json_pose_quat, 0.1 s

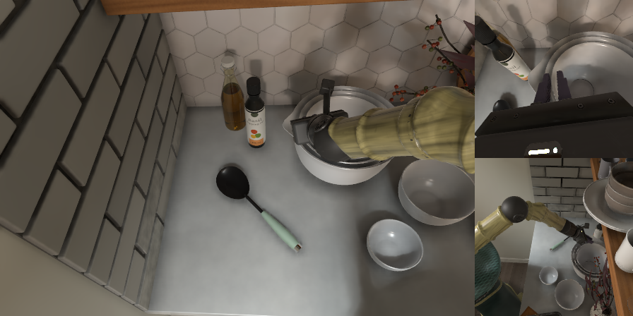R 322 679 186, 49 59 -64, 82 -57 10, 14. Camera -117 377 778, 34 47 -81, 74 -67 -8
{"arm": {"position": [0.322, 0.679, 0.186], "rotation": [0.156, -0.792, -0.437, -0.396], "gripper": 0.014}}

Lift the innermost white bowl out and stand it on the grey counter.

{"arm": {"position": [0.322, 0.682, 0.166], "rotation": [0.156, -0.792, -0.437, -0.397]}}
